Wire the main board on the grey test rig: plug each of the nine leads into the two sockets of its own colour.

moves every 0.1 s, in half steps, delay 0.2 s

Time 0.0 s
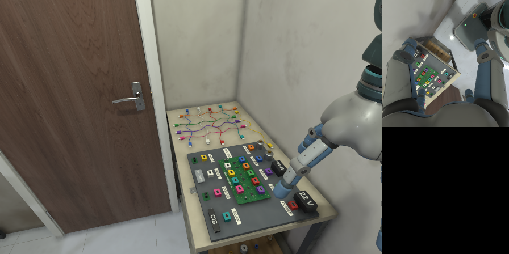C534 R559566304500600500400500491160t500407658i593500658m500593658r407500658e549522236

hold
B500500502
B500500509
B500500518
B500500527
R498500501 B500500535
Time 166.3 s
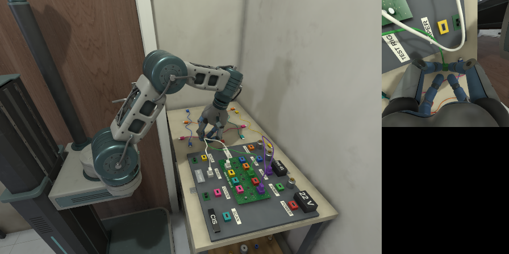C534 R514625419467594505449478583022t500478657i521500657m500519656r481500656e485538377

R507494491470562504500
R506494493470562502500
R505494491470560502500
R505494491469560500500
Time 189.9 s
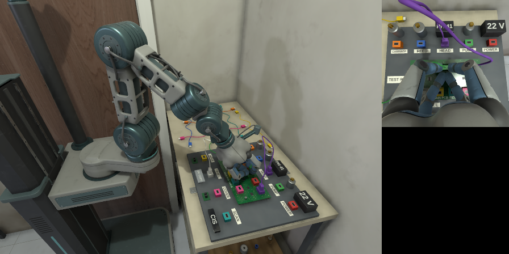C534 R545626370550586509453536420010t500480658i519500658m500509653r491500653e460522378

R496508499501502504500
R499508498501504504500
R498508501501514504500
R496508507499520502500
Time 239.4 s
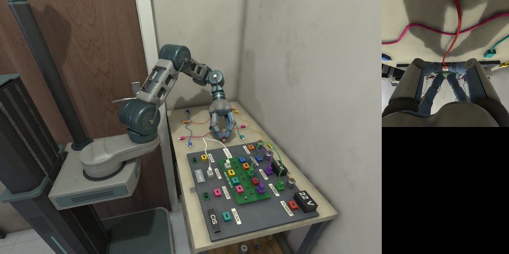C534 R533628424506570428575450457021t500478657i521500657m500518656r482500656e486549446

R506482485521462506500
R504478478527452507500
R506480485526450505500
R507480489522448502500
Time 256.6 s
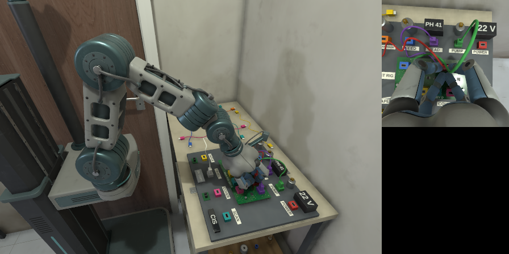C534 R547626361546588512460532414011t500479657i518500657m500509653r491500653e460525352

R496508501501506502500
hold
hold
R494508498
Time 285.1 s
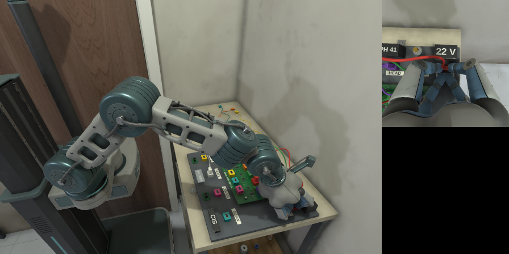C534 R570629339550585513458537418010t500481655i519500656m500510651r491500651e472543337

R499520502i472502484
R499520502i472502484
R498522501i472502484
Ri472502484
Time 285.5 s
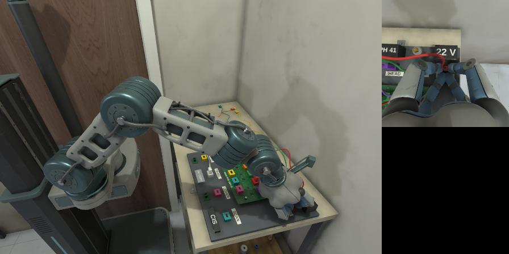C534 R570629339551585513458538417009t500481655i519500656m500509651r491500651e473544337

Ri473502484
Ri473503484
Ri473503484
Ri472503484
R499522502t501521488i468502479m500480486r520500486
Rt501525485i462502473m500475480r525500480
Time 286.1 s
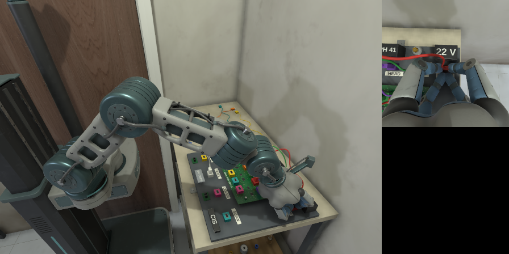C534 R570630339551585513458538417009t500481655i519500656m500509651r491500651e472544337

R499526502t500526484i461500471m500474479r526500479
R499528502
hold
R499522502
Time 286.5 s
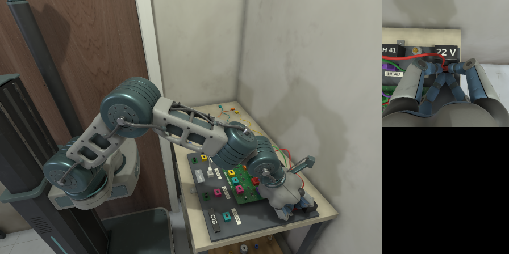C534 R570631339551585513458538417008t500481655i519500655m500509651r492500651e473544337

hold
hold
R499514504500508506500t500522487i466500476m500478484r521500484
R499508504500514506500t500520489i469500480m500482487r518500487
R499504504499512504500t500518491i471500482m500484489r516500489
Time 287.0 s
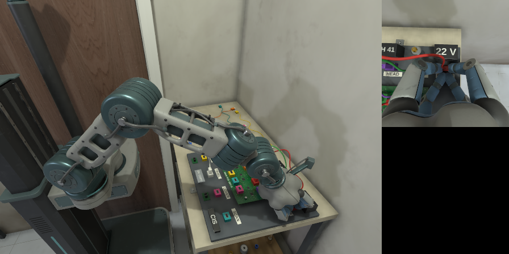C534 R570631340551585512456538418008t500481655i519500655m500509651r492500651e473544338

R499500502t500517491i472500483m500485490r514500490
R500496500499490502500t500516492i473500484m500487491r513500491
R501496496499478502500t500515493i474500485m500487492r513500492
R503496497500480500500t500510496i481500490m500494497r506500497
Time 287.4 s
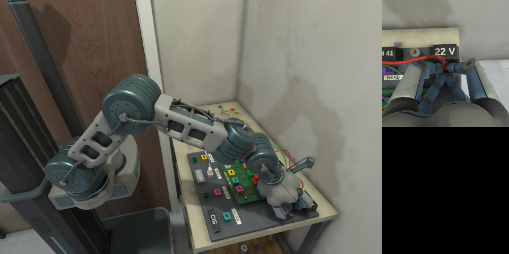C534 R570630340550586510453536419009t500481655i520500656m500509651r491500651e473543338

R502496501500488500500t500505498i490500495m500502501r498500501
R501496502500500500500t500507497i488500495m500499500r500500499
R501496504501510498500t500510496i485500493m500496498r504500498
R501496504501510498500t500512495i482500491m500493496r507500496
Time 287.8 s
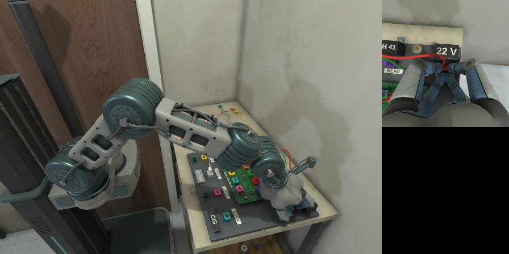C534 R570630339548587514461536415013t500480656i520500656m500512652r489500652e474544337

Rt500513493i479500488m500491494r510500494
Rt500514492i477500487m500489493r511500493
Rt500515492i476500486m500488493r512500493
Rr511500493
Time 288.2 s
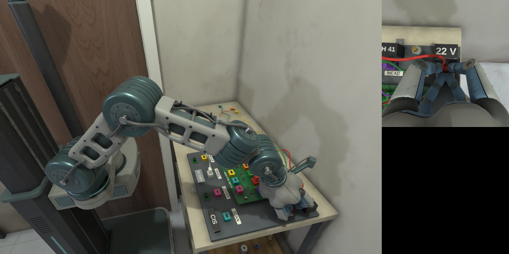C534 R570630339549586513457536417010t500481656i520500656m500510651r491500651e473543337

R501500502m500489493
R501506504500504500500
R501512504500506500500
R501516504500506500500
R499516502
R499516502
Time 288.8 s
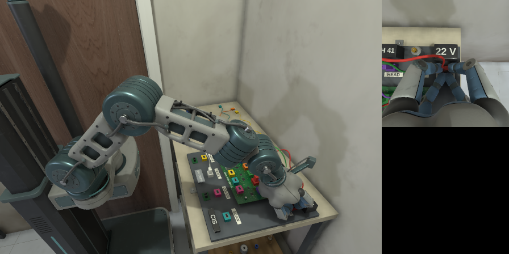C534 R570630340550586511455537419009t500481655i520500656m500510651r491500651e473543338

R501512502
R501506502501498504500
R501504502t500507497i488500494m500494497r506500497
R499504502t500500499i499500500m500500501r501500500
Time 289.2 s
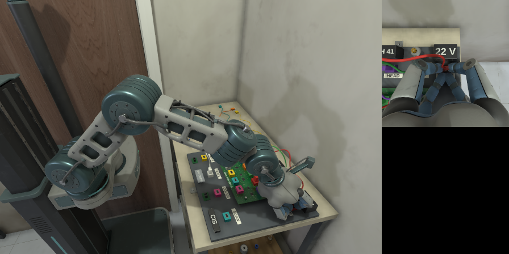C534 R570630340550586511455537419009t500481655i520500656m500510651r491500651e473543338

Rt500498500i502500500m500502500r498500500
hold
hold
hold
R498494499t500499500
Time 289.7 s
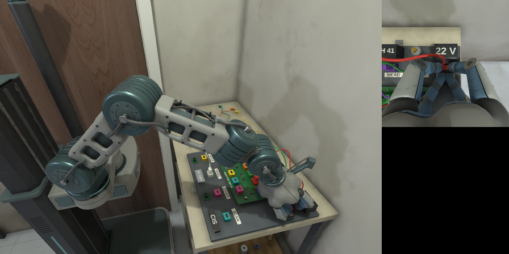C534 R570631340549586511455537419014t500479656i523500656m500512652r488500652e473543338

R490476499
R482460497
R472452496
R471444494497496503500t500499501i501500500m500505502r495500502e461480500
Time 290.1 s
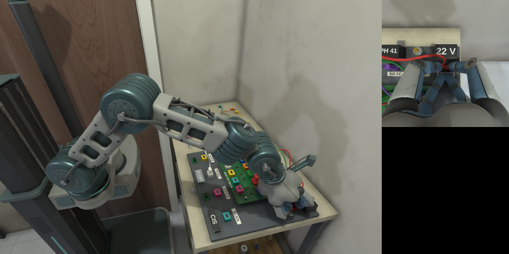C534 R568626340549586511455537419015t500478656i523500656m500512652r488500652e470541338

R470434496492490508500t500498501i502500501m500509504r491500504
R469420498488484513500m500510505r489500505
R469408500486478519500t500498501i502500501m500508504r491500504
R469404508482466520500t500498501m500506502
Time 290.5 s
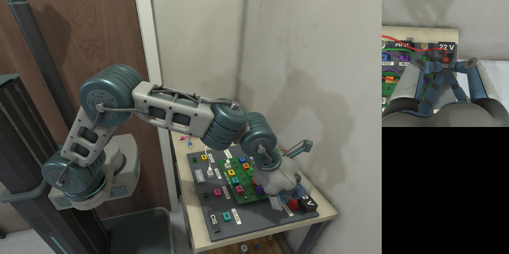C534 R561610339543590510460529413025t500476656i524500657m500521656r480500655e463536339

R468406524476452518500r497500501
R474430551473436513500r498500501
R484462579472422505500i501500500
R492486595469412498500
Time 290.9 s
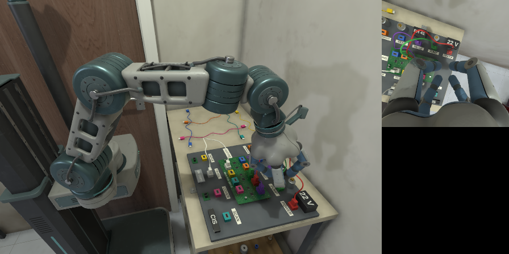C534 R555594343532595508487512402031t500475657i525500657m500525657r476500657e462531342

R494494604470408496500e498500537
R495494607470410496500
R496494605471410494500
R497492609471410494500
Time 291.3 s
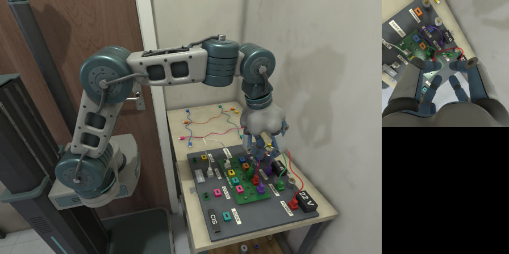C534 R553592364530595507549491413031t500475657i525500657m500525657r475500657e462531350

R497492609471410494500
R497492609470412496500
R497494609472412496500
R505492611475418493500t500498500i502500500m500502500r497500500
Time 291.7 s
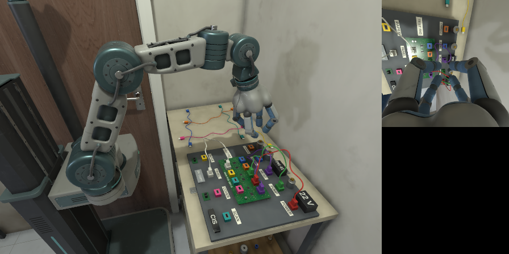C534 R552590390530595506592473473031t500475657i525500657m500525657r475500657e464529360

R514492608478426490500
R522500608480434488500r498500500
R525512604483438487500e531518552
R526522603485440486500
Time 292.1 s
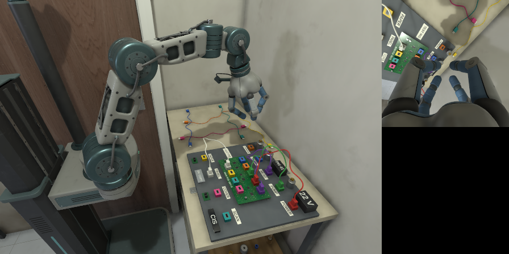C534 R554589413533594508590466527035t500473657i527500657m500527657r473500657e469530371

R524528600483442485500
R524536600483444485500
R523548596483448485500
R519562582485454486500
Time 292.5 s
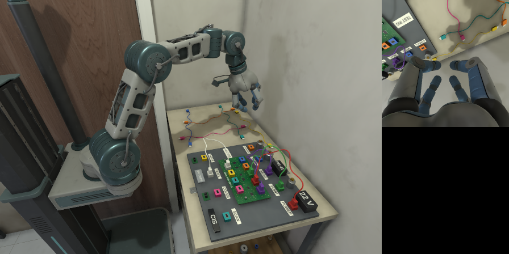C534 R559596434538592512567463565035t500473657i527500657m500527657r473500657e476534382

R515578566489462489500
R512588555491468489500
R510590546492474492500e519536530
R508580539494478492500e516538525
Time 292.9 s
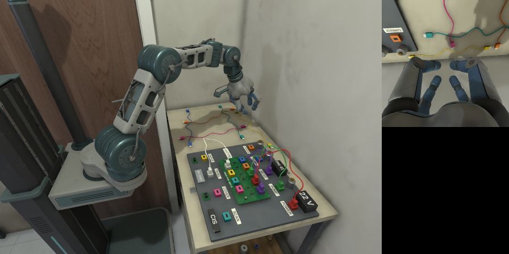C534 R562610447542590515546465582035t500473657i527500657m500527657r473500657e481540392

R506568531493482494500
R503546519495488495500
R502524509
hold
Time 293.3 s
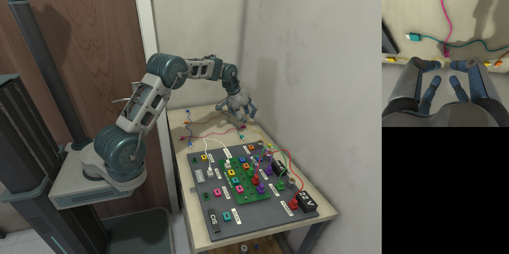C534 R563625454544588516532468589035t500473657i527500657m500527657r473500657e484546397

hold
hold
hold
R499506498505498489500
R499512498511498476500
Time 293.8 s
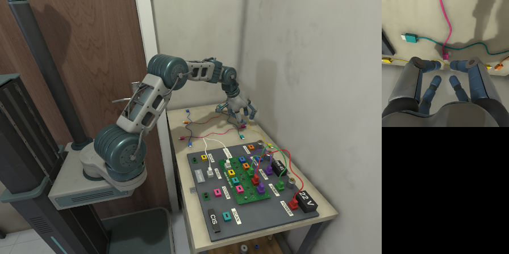C534 R563625454544588516532468589035t500473657i527500657m500527657r473500657e484547397

R495514495512498470500
R495514496512496470500
R497516497509496474500
R497518497508498479500
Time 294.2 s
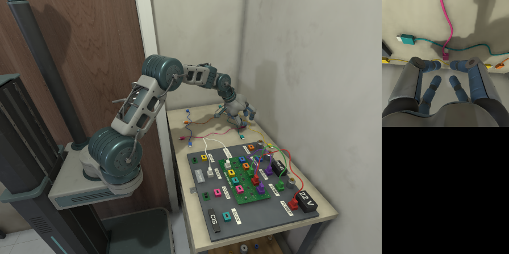C534 R563628454559577524523455586035t500473657i527500657m500527657r473500657e478546394

R498522499506500487500
R500522500t500505500i495500500m500496500r505500500
R501518498
R501512498t500505500r505500500
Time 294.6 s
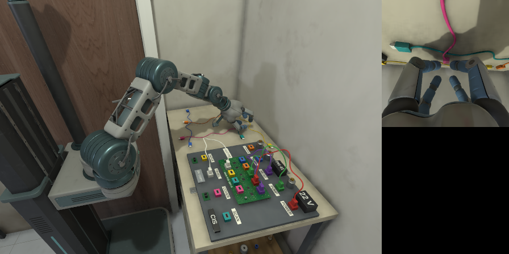C534 R563631454566569528518449584035t500473657i527500657m500527657r473500657e476548394

R500508500t500503500i496500500m500496500r504500500
R500506500t500502499i497500499m500497499r504500498
R500508500
hold
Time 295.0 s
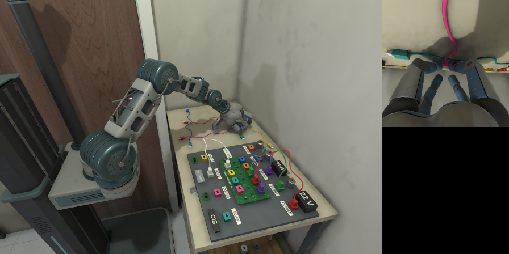C534 R563633454567569528518449584025t500478657i522500657m500522657r478500657e476549394

Ri498500499m500499499
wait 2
R500504500
hold
R500502500
R500500500
R500496500
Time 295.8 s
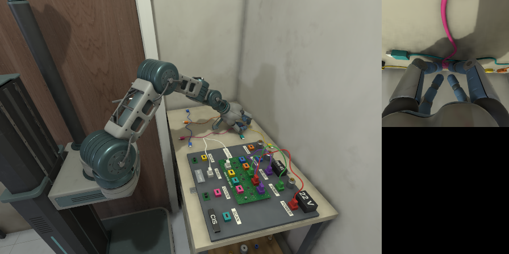C534 R563633454567569528518449584022t500479657i521500657m500520656r481500656e476549394

R500494500
R500490500
R500486500
R501484498
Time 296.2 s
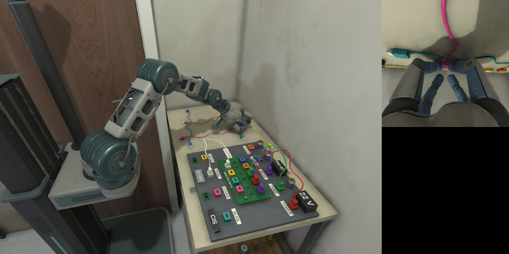C534 R563632454566569528518449584023t500478657i522500657m500520656r481500656e476548394

R501482498
R500480500
hold
R500496500
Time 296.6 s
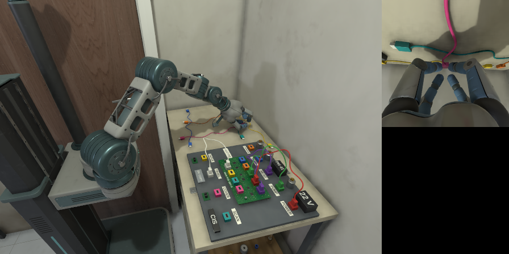C534 R563628453566569528518449584023t500478657i522500657m500520656r481500656e475546393

hold
hold
R498490483490502514500
R495482465482504528500
R495478459478506533500e516486494
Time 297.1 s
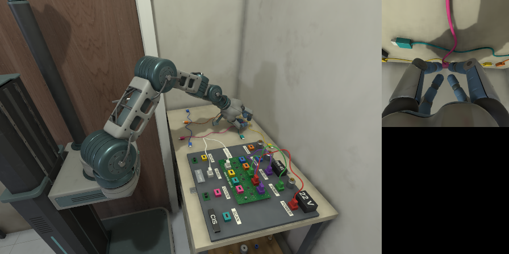C534 R563627451562575524521455586023t500478657i522500657m500520656r481500656e476546392

R491478456476508533500e516494500
R484478446475508522500
R477482433475510508500
R470492429478510488500
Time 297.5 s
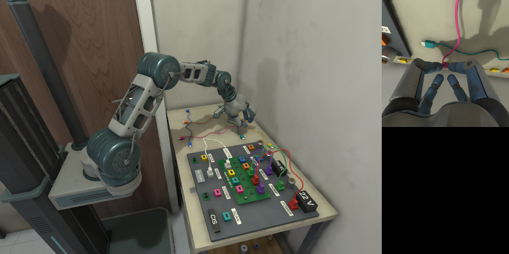C534 R560623440548587507533474591023t500478657i522500657m500520656r481500656e478543392

R467502433483508472500
R464512434487506463500
R468520437488506461500
R473524447490506468500
